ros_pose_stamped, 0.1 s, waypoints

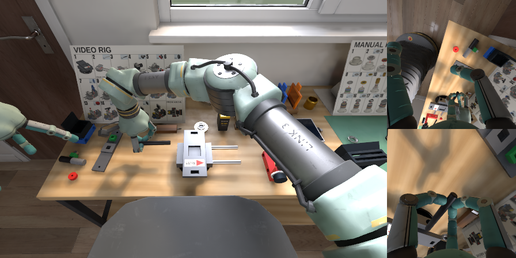R 475 174 59, -1 -3 -100, 100 5 -1, 8, tips 0 -18 132, 4 6 132, -7 6 131. L 356 400 191, 0 0 -100, 64 77 0, 120, tips 0 6 145, 86 -49 137, -86 -49 138. Base. Head -1 49. Camera 102 3 566, 65 -1 -76, -2 -100 0
right_pose: {position: {x: 0.4747, y: 0.1740, z: 0.0589}, orientation: {x: 0.689, y: 0.724, z: -0.012, w: 0.006}}
right_gripper: {position: 0.0075}
right_thumb: {thumb_x: 0.0000, thumb_y: -0.0181, thumb_z: 0.1316}
right_index: {index_x: 0.0039, index_y: 0.0063, index_z: 0.1318}
right_middle: {middle_x: -0.0073, middle_y: 0.0065, middle_z: 0.1313}
left_pose: {position: {x: 0.3557, y: 0.4000, z: 0.1907}, orientation: {x: 0.342, y: 0.940, z: 0.001, w: 0.001}}
left_gripper: {position: 0.1201}
left_thumb: {thumb_x: 0.0000, thumb_y: 0.0058, thumb_z: 0.1453}
left_index: {index_x: 0.0862, index_y: -0.0495, index_z: 0.1373}
left_middle: {middle_x: -0.0859, middle_y: -0.0492, middle_z: 0.1377}
base: {forward: 0.0000, left: 0.0000, turn_left: 0.000}
head: {pan: -0.018, tilt: 0.860}

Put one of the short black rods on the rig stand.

right_pose: {position: {x: 0.4752, y: 0.1708, z: 0.0329}, orientation: {x: 0.691, y: 0.722, z: -0.009, w: 0.007}}
right_gripper: {position: 0.0000}
right_thumb: {thumb_x: 0.0000, thumb_y: -0.0018, thumb_z: 0.1216}
right_index: {index_x: -0.0121, index_y: -0.0096, index_z: 0.1128}
right_middle: {middle_x: 0.0095, middle_y: -0.0063, middle_z: 0.1132}
left_pose: {position: {x: 0.3562, y: 0.3985, z: 0.1910}, orientation: {x: 0.342, y: 0.940, z: 0.001, w: 0.000}}
left_thumb: {thumb_x: 0.0000, thumb_y: 0.0056, thumb_z: 0.1452}
left_index: {index_x: 0.0869, index_y: -0.0496, index_z: 0.1374}
left_middle: {middle_x: -0.0858, middle_y: -0.0492, middle_z: 0.1378}
base: {forward: -0.0001, left: 0.0006, turn_left: 0.001}
